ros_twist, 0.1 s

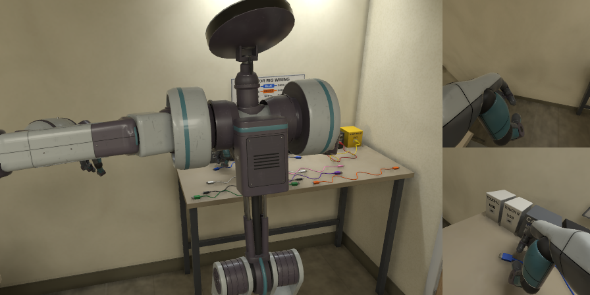R 800 -84 23, -7 25 -97, 97 24 -1, 10, tips 24 36 133, 26 80 135, 9 54 93. L 430 516 218, 16 -20 -97, -78 -63 0, 11, tips 24 -36 134, 26 -81 135, 8 -54 93. Base. Camera -950 306 817, 91 -21 -36, -23 -97 -2

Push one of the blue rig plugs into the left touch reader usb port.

right_twist: {linear: {x: 0.015, y: 0.008, z: -0.058}, angular: {x: -0.02, y: 0.00, z: 0.24}}
right_gripper: {position: 0.010}
right_thumb: {thumb_x: 0.000, thumb_y: 0.000, thumb_z: 0.000}
right_index: {index_x: 0.000, index_y: 0.000, index_z: 0.000}
right_middle: {middle_x: 0.000, middle_y: 0.000, middle_z: 0.000}
left_twist: {linear: {x: 0.000, y: 0.000, z: 0.000}, angular: {x: 0.00, y: 0.00, z: 0.00}}
left_gripper: {position: 0.011}
left_thumb: {thumb_x: 0.000, thumb_y: 0.000, thumb_z: 0.000}
left_index: {index_x: 0.000, index_y: 0.000, index_z: 0.000}
left_middle: {middle_x: 0.000, middle_y: 0.000, middle_z: 0.000}
cmd_vel: {linear: {x: 0.000, y: 0.000}, angular: {z: 0.00}}
